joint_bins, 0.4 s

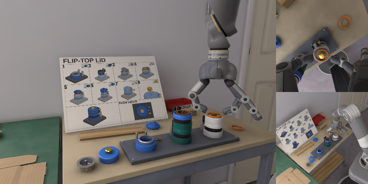R joints -6 29 -37 115 10 52 81, 490 -214 93, -2 -1 -100, -76 -65 2, 46, tips 0 -36 158, 30 120 161, 0 34 160, -30 118 162. Torso joints 659. Base. Camera 93 319 303, 84 -50 -22, -51 -86 0

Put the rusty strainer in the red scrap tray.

108 115 121 130 114 140 145 35 128 139 128 128 129 127 128 116 128 128 130 126 128 128 128 128
